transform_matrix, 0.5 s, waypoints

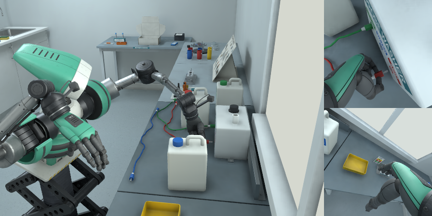R 478 -325 1130, 0 0 -100, 100 -1 0, 96, tips 15 -12 123, 21 106 124, 4 106 125, -13 107 122, -28 104 102. L 655 242 894, 50 -42 -75, 19 -80 58, 4, tips 18 -33 106, 19 -58 107, 6 -45 63, -10 -43 56, -22 -42 51. Base. Camera 974 -883 1600, -39 82 -41, 91 41 -2
right matrix: 0.007 1.000 0.000 0.478 1.000 -0.007 0.000 -0.325 0.000 0.000 -1.000 1.130; gripper: 0.096; thumb: 0.015 -0.012 0.123; index: 0.021 0.106 0.124; middle: 0.004 0.106 0.125; ring: -0.013 0.107 0.122; little: -0.028 0.104 0.102
left matrix: 0.844 0.190 0.501 0.655 0.432 -0.796 -0.425 0.242 0.318 0.575 -0.754 0.894; gripper: 0.004; thumb: 0.018 -0.033 0.106; index: 0.019 -0.058 0.107; middle: 0.006 -0.045 0.063; ring: -0.010 -0.043 0.056; little: -0.022 -0.042 0.051
base: 0.000 0.000 0.000

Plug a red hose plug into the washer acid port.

right matrix: -0.001 1.000 -0.001 0.477 1.000 0.001 0.001 -0.325 0.001 -0.001 -1.000 1.130
left matrix: 0.849 0.184 0.495 0.670 0.423 -0.798 -0.429 0.247 0.316 0.573 -0.756 0.894; gripper: 0.000; thumb: 0.019 -0.043 0.100; index: 0.020 -0.048 0.102; middle: 0.006 -0.045 0.062; ring: -0.011 -0.043 0.056; little: -0.021 -0.041 0.052
